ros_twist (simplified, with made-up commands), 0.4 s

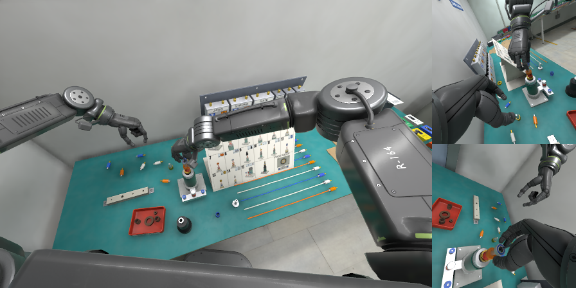R 423 142 217, -1 -3 -100, 34 94 -4, 26, tips 13 20 104, 19 58 105, 5 59 105, -8 34 55, -18 33 49. L 466 312 256, -25 -15 -96, -50 86 -1, 17, tips 13 -19 104, 13 -60 105, 6 -36 62, -9 -34 55, -18 -33 50. Base. Head 4 52. Camera 129 8 706, 61 5 -79, 8 -100 0

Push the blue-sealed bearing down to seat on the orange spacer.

right_twist: {linear: {x: -0.004, y: -0.003, z: 0.028}, angular: {x: 0.10, y: -0.11, z: 0.00}}
right_gripper: {position: 0.022}
right_thumb: {thumb_x: 0.000, thumb_y: 0.000, thumb_z: -0.001}
right_index: {index_x: 0.002, index_y: -0.001, index_z: 0.000}
right_middle: {middle_x: 0.000, middle_y: -0.001, middle_z: 0.002}
right_ring: {ring_x: 0.000, ring_y: 0.000, ring_z: 0.000}
right_little: {little_x: 0.000, little_y: 0.000, little_z: 0.000}
left_twist: {linear: {x: 0.000, y: 0.000, z: 0.000}, angular: {x: 0.00, y: 0.00, z: 0.00}}
left_gripper: {position: 0.017}
left_thumb: {thumb_x: 0.000, thumb_y: 0.000, thumb_z: 0.000}
left_index: {index_x: 0.000, index_y: 0.000, index_z: 0.000}
left_middle: {middle_x: 0.000, middle_y: 0.000, middle_z: 0.000}
left_ring: {ring_x: 0.000, ring_y: 0.000, ring_z: 0.000}
left_little: {little_x: 0.000, little_y: 0.000, little_z: 0.000}
cmd_vel: {linear: {x: 0.000, y: 0.000}, angular: {z: 0.000}}
head: {pan: 0.00, tilt: 0.00}
